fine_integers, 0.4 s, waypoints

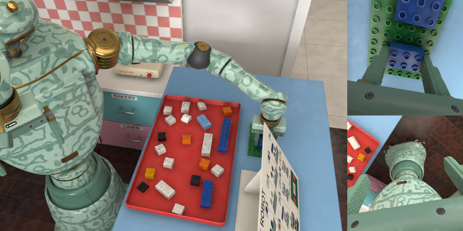R 403 -79 474, 0 0 -100, 0 -100 0, 110. L 480 608 29, 0 0 -100, 76 65 0, 46. Base. Camera 893 -48 964, -58 37 -73, 59 80 -6
40328,-7886,47361,-31410,-14,-27,11000,47985,60795,2902,13184,28483,40,4632,0,0,0

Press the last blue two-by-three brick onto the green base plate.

40412,-7796,47325,-31418,-14,-13,11000,47920,60769,1408,13210,28503,-19,3636,3,13,-5
